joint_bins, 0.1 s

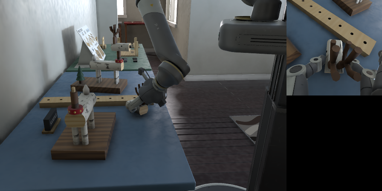R joints 6 75 32 133 79 -100 110, 452 51 35, 57 -40 -72, -52 -85 7, 42, tips 0 -34 175, 30 118 163, 0 32 178, -30 116 165. Torso joints 902. Camera 164 927 438, 28 -89 -36, -96 -30 0

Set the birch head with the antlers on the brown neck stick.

139 116 136 135 121 140 107 46 128 128 128 128 126 129 128 128 128 128 128 128 128
